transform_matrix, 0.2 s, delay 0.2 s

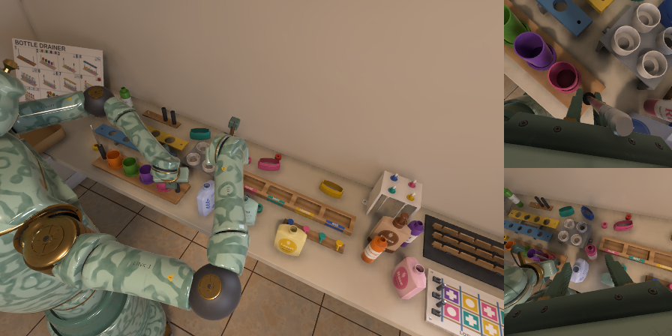R 508 -251 287, 45 46 -77, 71 -70 0, 61. L 442 -62 76, 32 32 -89, 70 -71 -1, 19. Base. Camera 80 -655 902, 55 39 -74, 65 -76 8
right matrix: 0.539 0.710 0.453 0.508 0.544 -0.704 0.456 -0.251 0.643 0.001 -0.766 0.287; gripper: 0.061
left matrix: 0.636 0.703 0.319 0.442 0.624 -0.712 0.322 -0.062 0.453 -0.006 -0.891 0.076; gripper: 0.019
base: 0.000 0.000 0.000

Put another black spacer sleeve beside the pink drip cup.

left matrix: 0.636 0.703 0.318 0.442 0.625 -0.711 0.321 -0.062 0.452 -0.006 -0.892 0.074; gripper: 0.032
